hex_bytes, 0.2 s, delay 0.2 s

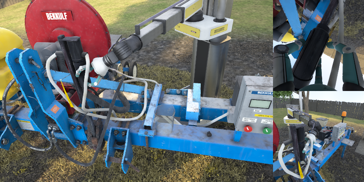R -304 514 862, -85 53 4, -6 -1 -100, 64, tips 0 -49 146, 28 18 145, -33 20 146. Camera 925, -5 58 81, 100 9 0

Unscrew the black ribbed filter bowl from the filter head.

8087F07EC64F7FC6F85E680078A80089D84A80D75F85B801
